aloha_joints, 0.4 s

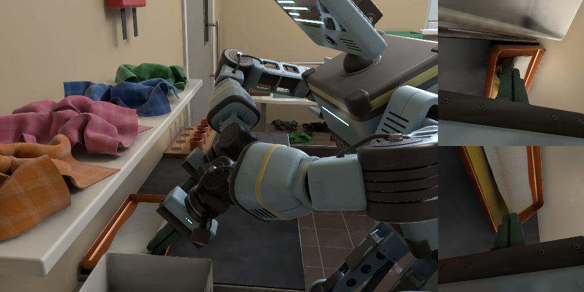R joints 134 -1 -114 95 -120 82 27, 564 29 44, 69 -17 -71, 69 -17 71, 2. L joints -44 128 60 112 51 -44 -22, 614 239 43, 69 -16 -71, 69 -16 70, 2. Torso joints 388. Base. Camera 561 925 498, -10 -93 -34, -99 11 -1
[-0.772, 2.229, 1.047, 1.958, 0.884, -0.775, -0.386, 0.02, 2.332, -0.017, -1.982, 1.662, -2.087, 1.431, 0.464, 0.02, 0.388, 0.000, 0.000, 0.000]

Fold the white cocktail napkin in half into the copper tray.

[-0.774, 2.215, 1.045, 1.970, 0.873, -0.763, -0.386, 0.00, 2.333, -0.020, -1.981, 1.668, -2.086, 1.436, 0.470, 0.00, 0.389, 0.000, 0.000, 0.000]
